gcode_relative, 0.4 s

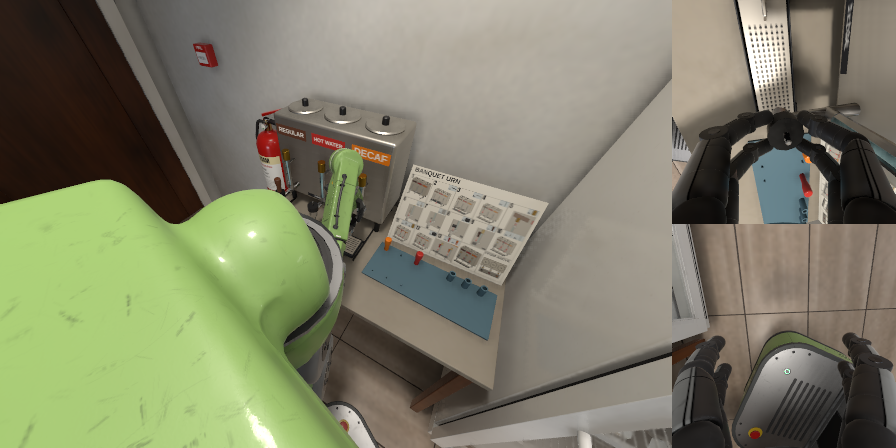R 224 -234 436, -3 -15 -99, -89 -45 9, 126, tips 18 -74 147, 18 74 147, -18 74 147, -18 -74 147. L 426 545 908, 16 7 -99, 92 34 17, 26, tips 19 22 146, 18 -20 145, -18 -19 145, -18 22 147. Base. Head 58 46. Camera 74 70 1498, 37 59 -72, 85 -53 0

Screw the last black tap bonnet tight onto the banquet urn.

T2 G91 G1 X0.3 Y0.4 Z0.0 A-8.3 B-0.3 C48.3 S32.7
T2 M100 (thumb) -0.4 2.7 0.1
T2 M100 (index) 0.0 -2.5 0.1
T2 M100 (middle) 0.0 -2.6 -0.5
T2 M100 (ring) 0.0 2.9 0.1
